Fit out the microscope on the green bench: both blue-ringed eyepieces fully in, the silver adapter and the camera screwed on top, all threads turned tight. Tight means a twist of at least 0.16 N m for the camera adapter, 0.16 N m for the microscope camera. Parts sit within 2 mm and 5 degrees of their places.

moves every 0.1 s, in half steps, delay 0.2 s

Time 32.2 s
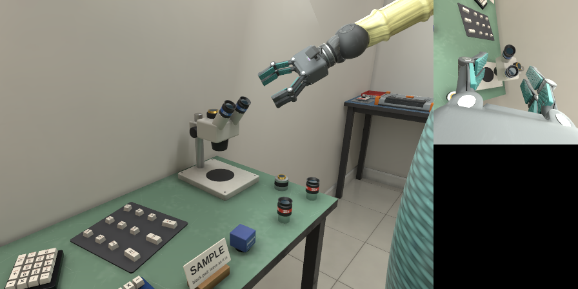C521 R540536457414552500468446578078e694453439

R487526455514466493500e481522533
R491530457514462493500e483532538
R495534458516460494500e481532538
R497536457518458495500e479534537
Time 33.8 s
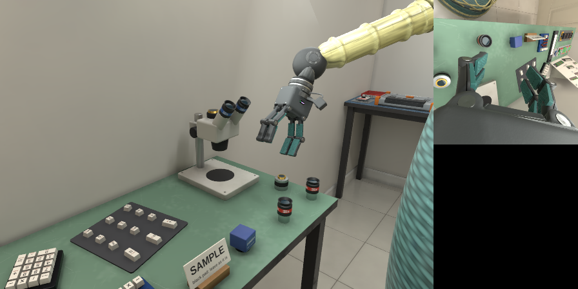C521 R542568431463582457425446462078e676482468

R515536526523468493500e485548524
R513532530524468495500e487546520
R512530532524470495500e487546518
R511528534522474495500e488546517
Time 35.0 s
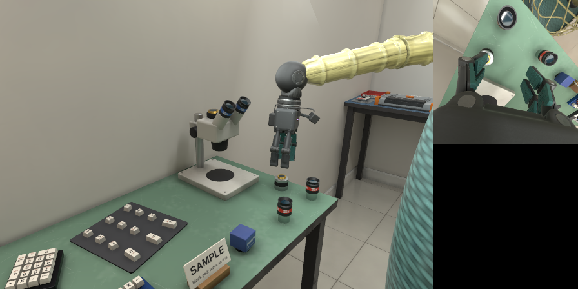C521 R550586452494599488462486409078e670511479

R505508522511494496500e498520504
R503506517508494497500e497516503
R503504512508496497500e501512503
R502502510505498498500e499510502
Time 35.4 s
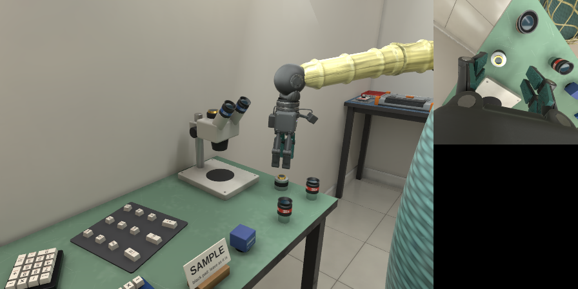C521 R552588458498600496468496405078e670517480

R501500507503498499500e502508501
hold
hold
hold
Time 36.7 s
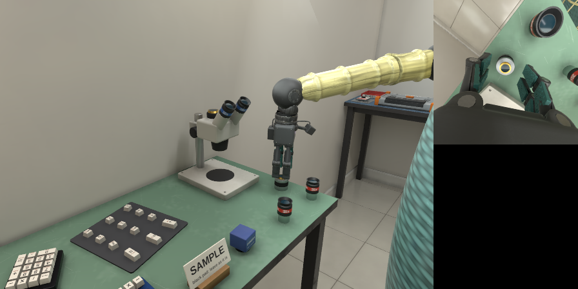C521 R552599461500600501471501404065e668523482

R499520497
R500510500
hold
hold
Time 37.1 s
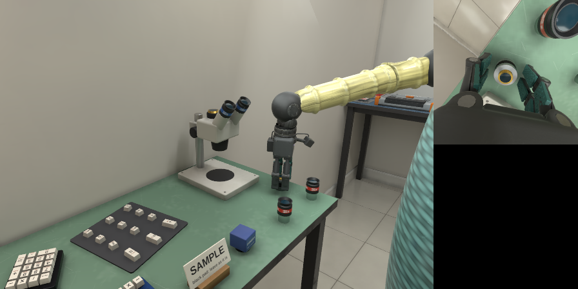C521 R552608461500600501471501404065e667526482

R499498497500500500462
hold
hold
R500500500
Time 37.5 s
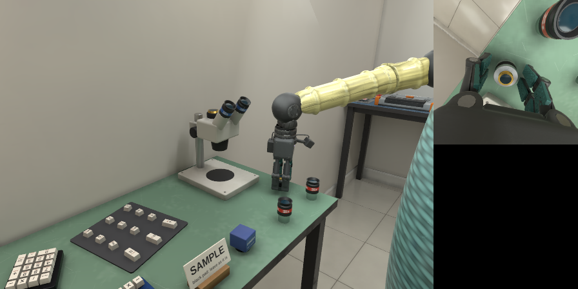C521 R552608461500600501471501404064e667526482

hold
hold
R500494500
R500484500
R500458500500496500500e510490498
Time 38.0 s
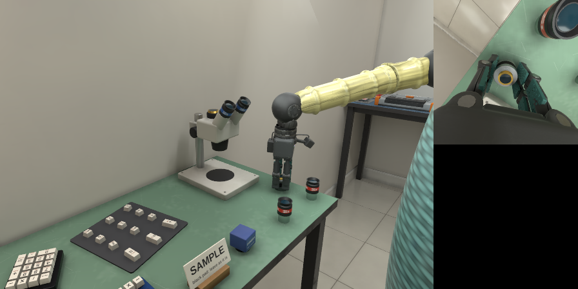C521 R552608461500600501471501404039e667526482

R498434499502488501500e511478496
R497412497510470507500e515464491
R494398493519454511500e525456489
R493392492528444515500e528458486
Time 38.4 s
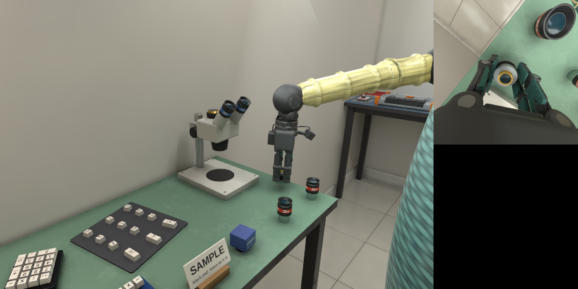C521 R552600461499600501474501403039e669524481

R493396492537438516500e532460483
R490400493544436515500e532464483
R490400493548434510500e532464483
R488398492550432505500e527462484
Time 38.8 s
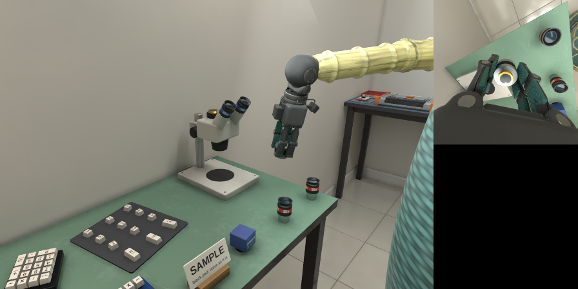C521 R551578460485597518513520403039e675514478

R488400492551432499500e523464484
R485400493549430489500e514458484
R483402494546432481500e507454485
R481404494540434474500e495452487
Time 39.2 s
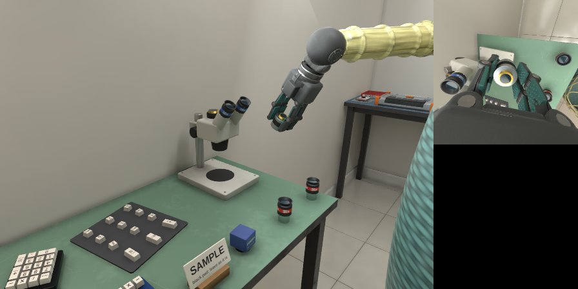C521 R548556459466585540555552435039e681506475

R478406495534434469500e490452489
R474408499531434466500e481452489
R468412503529434465500e469454491
R457424509522436461500e456454496
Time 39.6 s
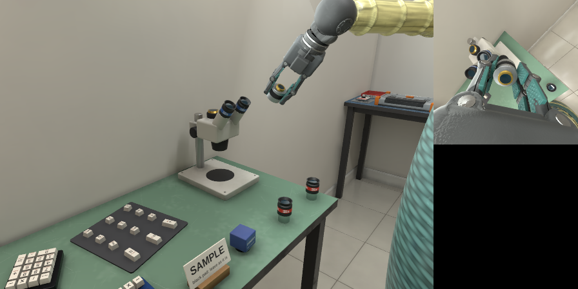C521 R545535458459580545585550488039e681496472

R444438517514438458500e434458501
R432466524506438457500e415470508
R427496531498440455500e402484513
R430520534493442457500e399498516
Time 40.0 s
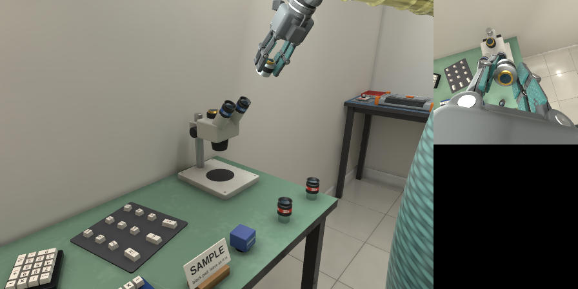C521 R537520459462584539591527532039e671486471

R434534534490442458500e399510516
R440542532488446464500e404518514
R446546528487452470500e409522512
R454546525487458475500e422524509
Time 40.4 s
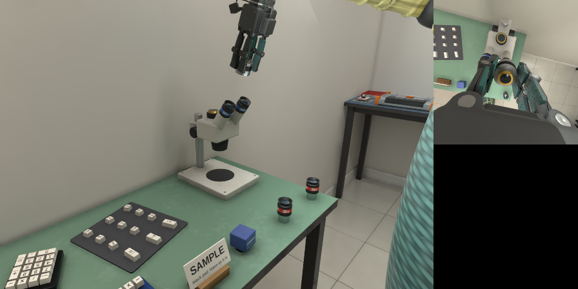C521 R521521467480596519568500573039e649485474

R462544522489462480500e431526507
R469542519493470486500
R476536514495476491500
R484530506497482497500
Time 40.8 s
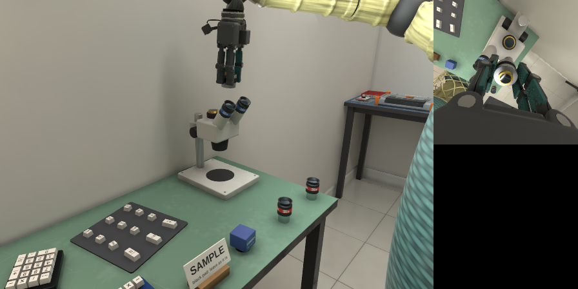C521 R511531473496600504540498592039e631491477

R489526504499488497500
R495518502498492499500
R497512501500496500500
R499506502500498500500
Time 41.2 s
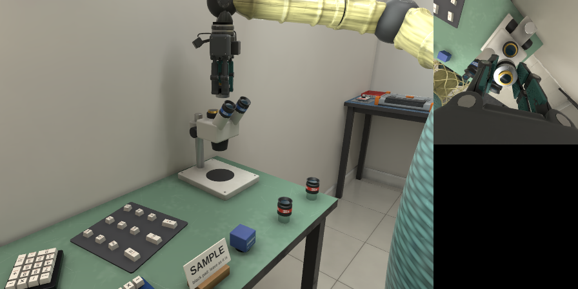C521 R507538475500600501526499597039e626494477

R500502500500498500500
hold
hold
hold
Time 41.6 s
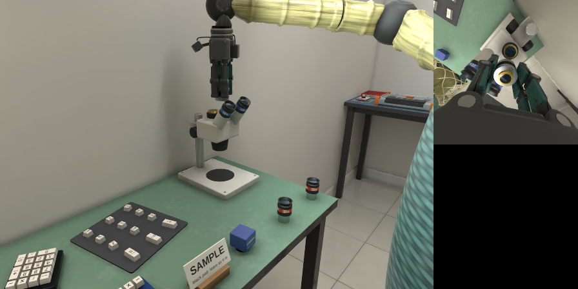C521 R506540476500600500524500597039e625495478

R496502500
R490506502
R480514506e479514502
R470520508
R470528508
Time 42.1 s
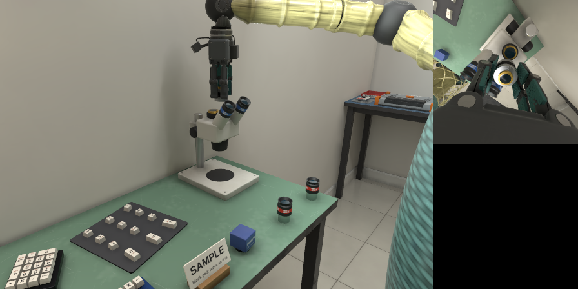C521 R505541476500600500524500597039e624495478

R477530507500500500500
R488524503
R495514502
R498508499
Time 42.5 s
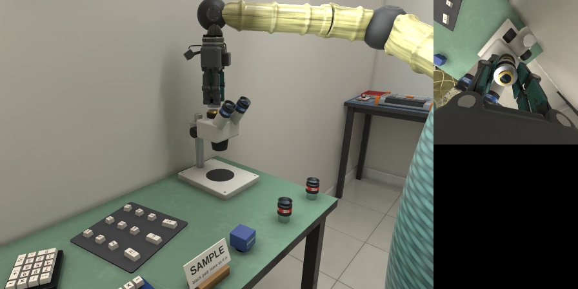C521 R500546478500600500524500597039e619498478

R500506500
R500508500
R498510499
hold
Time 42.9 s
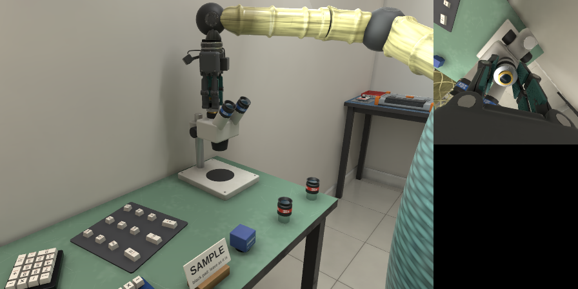C521 R499549478500600500524500597039e618499478

hold
R498498499500506500500
R498492499500510500500e500500500
R498490499500508500500
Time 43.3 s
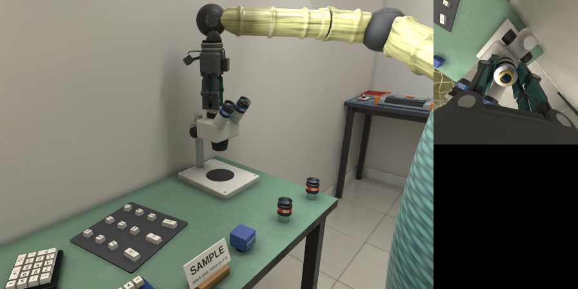C521 R499549478500600500524500597039e618499478

hold
hold
R498494499500540500500
R498500499500582500500e500486496
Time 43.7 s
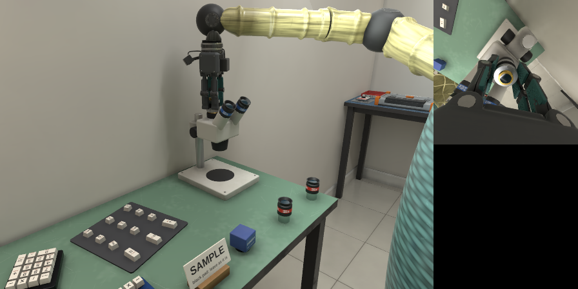C521 R499549478500600500528500596039e618500478

R498500499499600502500
R498500499499602502500e502482495
R498500499499604502500
R498500499499604502500e501480494
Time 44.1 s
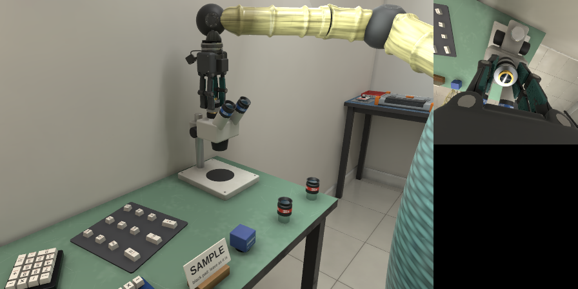C521 R499549478500600500570500571039e619497477

R500500500499604502500
R500500500499604502500e503478493
R500500500499604502500
R498500499498604504500e504476491
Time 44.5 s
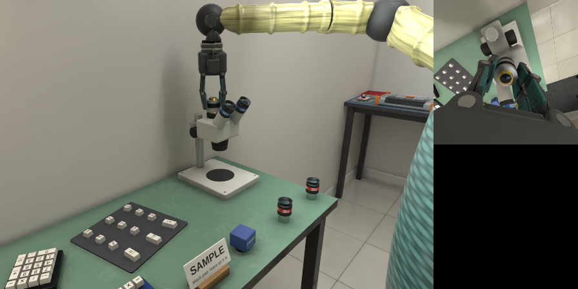C521 R499549478501600500600499502039e618491475

R498500499499604502500e504478491
R499500497501604503500
R499500497501604503500e501472487
R499500497501604503500
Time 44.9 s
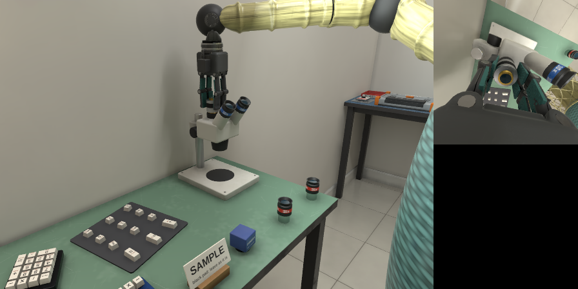C521 R499549478501600499572499431039e618486473

R499500497501604503500e498470486
R499500497501604503500
R499500497499606502500e495468482
R499500497499608502500e493468482
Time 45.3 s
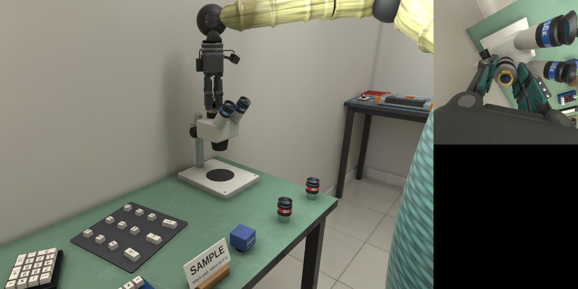C521 R500549478500600500502500400039e618480470

R499500497499608502500e492466479
R499500497499608502500e488464477
R497500497499610502500
R497500497499610502500e487464475
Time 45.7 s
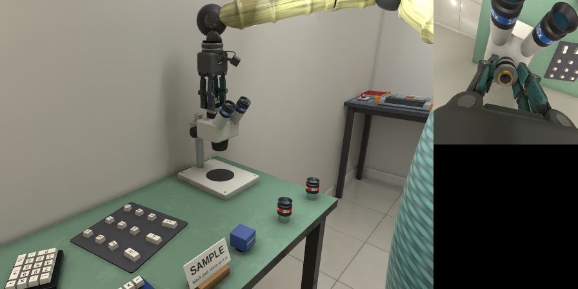C521 R500549478500600501430500429039e617472466

R497500497498608504500
R496500498498608504500e486464472
R496500498498610504500
R496500498498612504500e483460464
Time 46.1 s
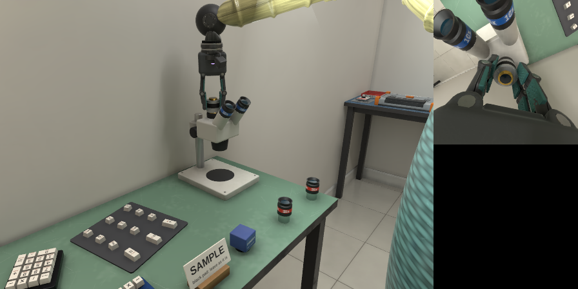C521 R499549478501600501400501503039e614464460

R496500498500612504500e482460461
R496500498501612503500
R496500498501610503500e474458455
R497502497501596503500e467454446
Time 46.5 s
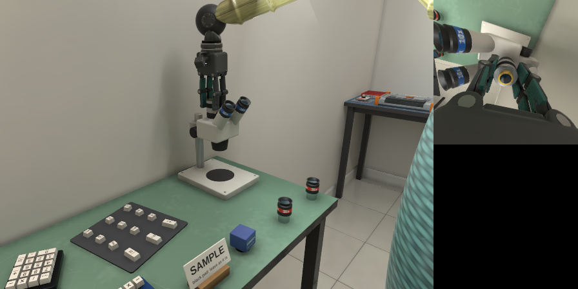C521 R499549478501600500435501576039e610455452

R496502498501574503500e454448427
R496502498502540501500
hold
hold
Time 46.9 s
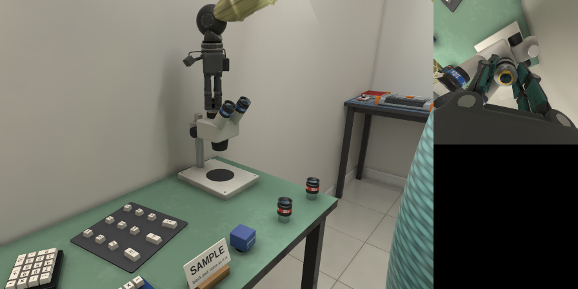C521 R499549478500600499500501600039e603445440

R498502499500500500519
hold
R498500499
hold
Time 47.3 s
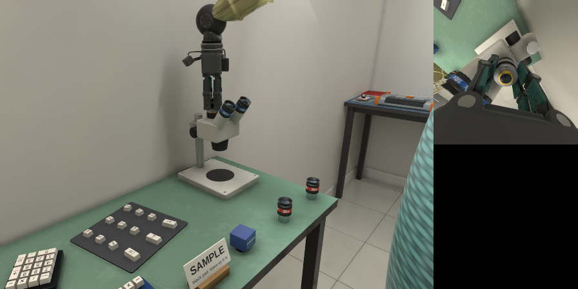C521 R499549478500600500506500600044e601444437

R501498498500496500500
R498500499500462500500
R500500500501416498500e524524539
R502500501502388501500
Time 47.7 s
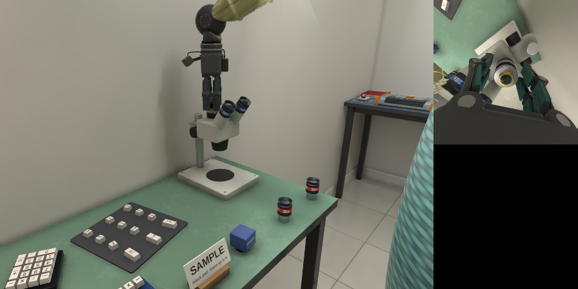C521 R499549478500600500505500600058e601444438

R500500500500382500500e536544558
R498500499501384498500
R500500500501384498500e526546549
R500498500500384500500
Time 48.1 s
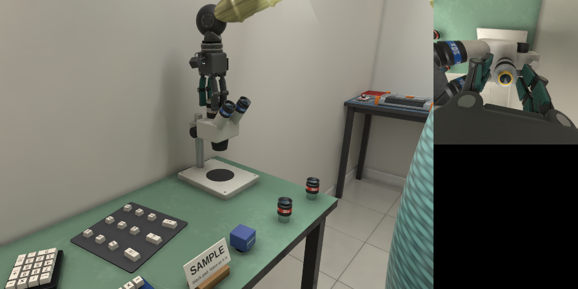C521 R499549478500600500436500577058e607451447

R500500500500388500500e522546543
R498500499500388500500
R500500500501390498500e515544535
R501500498501392498500
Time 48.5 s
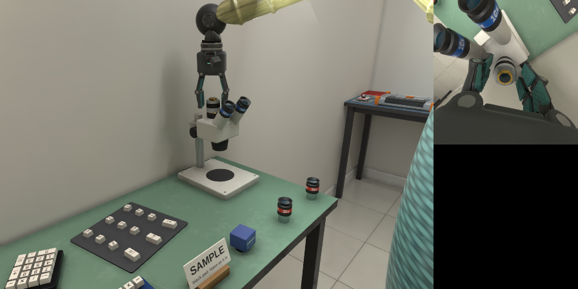C521 R499549478500600500400500501058e613460457

R501500498500392500500e511542529
R498500499500392500500
R500500500500392500500e508540526
R500500500501392498500
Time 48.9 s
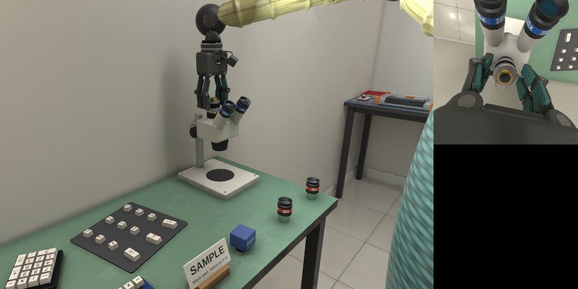C521 R499549478500600500431500427058e616469464

R500502500501392498500e505538522
R498500499500392500500
R500500500500394500500e507534518
R501498498502396501500
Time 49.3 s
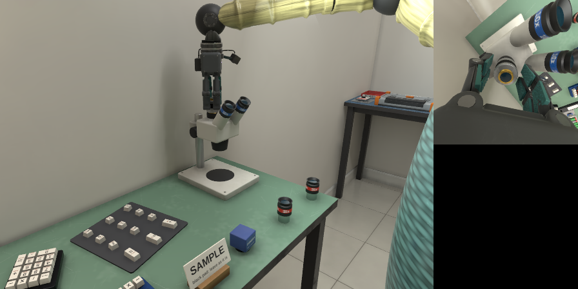C521 R499549478500600500506500400058e617477469

R499500497502396501500e504532515
R498500499501396498500
R500500500501396498500e501530513
R501500498500396500500
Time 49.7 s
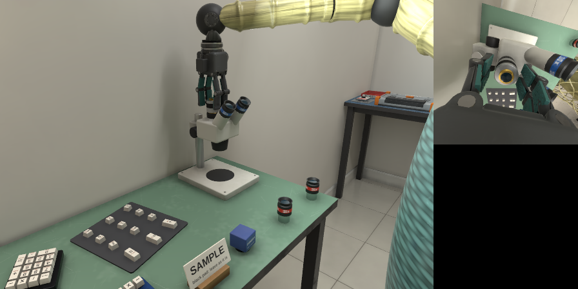C521 R499549478500600500575500434058e618484472

R501500498500400500476e503528512
R500500500500430500500
hold
hold
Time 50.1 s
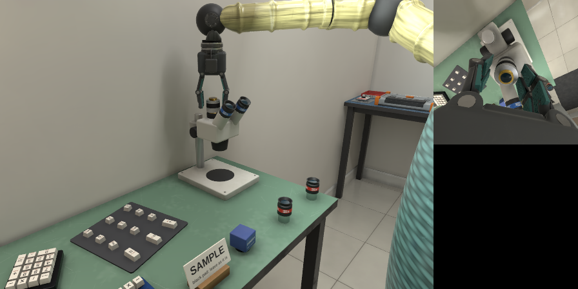C521 R499549478500600500600500505055e619490475

R496500498502504501500
R496500498502536501493
R496500498500576500504e499484493
R496500498499600502500
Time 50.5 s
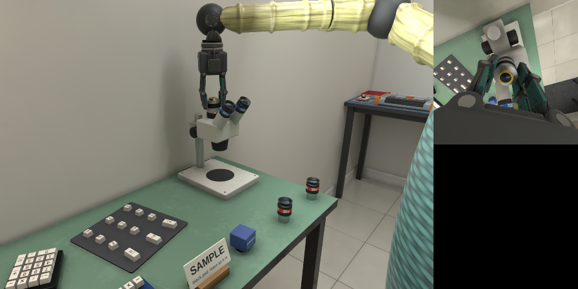C521 R499549478500600500599500517039e619491475

R498500499499604502500e499474488
R498500499499606502500
R496500498499606502500e497472488
R496500498500606500500
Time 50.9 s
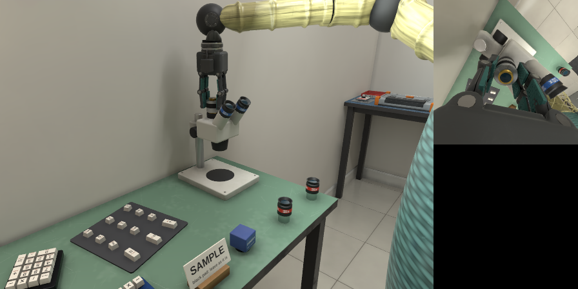C521 R499549478500600500589500454039e618486473

R496500498500606500500e496472485
R496500498499610502500
R496500498499610502500e496466480
R496500498499610502500
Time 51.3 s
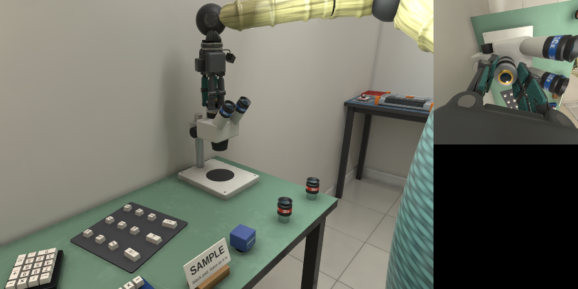C521 R499549478501600500530500404039e618479470

R496500498499610502500e492466479
R496500498499610502500
R496500498499610502500e491464476
R496500498499610502500
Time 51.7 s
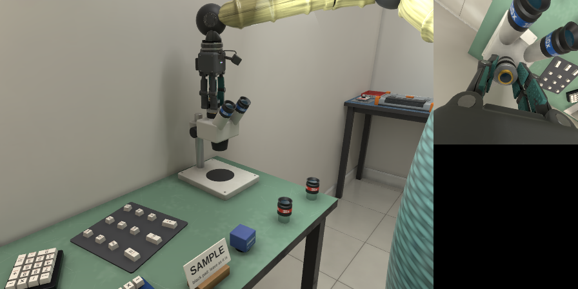C521 R499549478500600500451500413039e616472465

R496500498499610502500e489462471
R496500498499612502500
R496500498499614502500e485460465
R496500498499614502500
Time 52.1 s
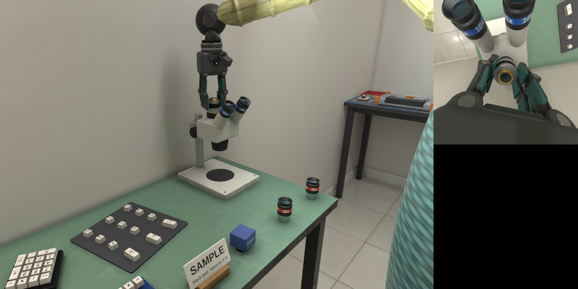C521 R499549478501600500403501477039e614463459

R496500498501616503500e479456458
R496500498501618503500
R496500498501620503500e471454448
R496500498502620501500e468456444
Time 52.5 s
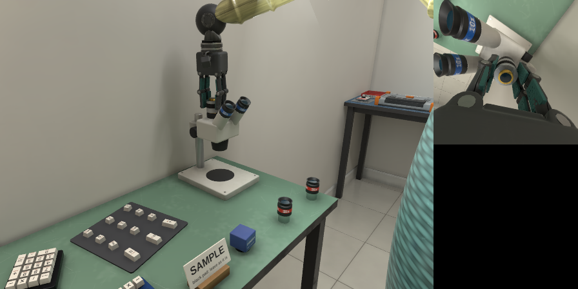C521 R499549478501600499418501558039e609454451

R496500498502614501500
R496500498502576501500
R496500498502530501500e489490484
hold
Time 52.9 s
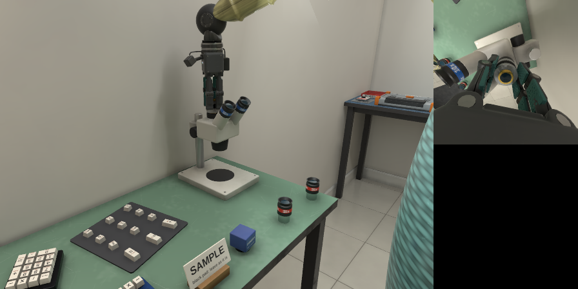C521 R499549478500600499492501600039e603445440

hold
R496500498502500501519
hold
hold
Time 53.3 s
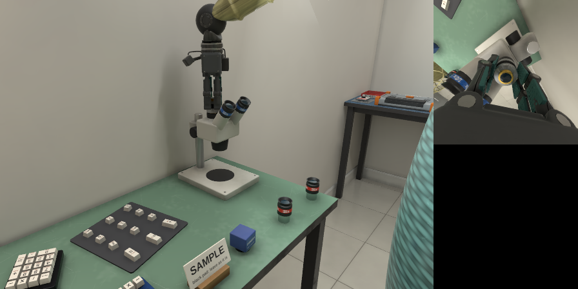C521 R499549478500600500505500600039e602444438

hold
R500500500500494500500
R500500500500456500500
R500500500500410500500e530532546
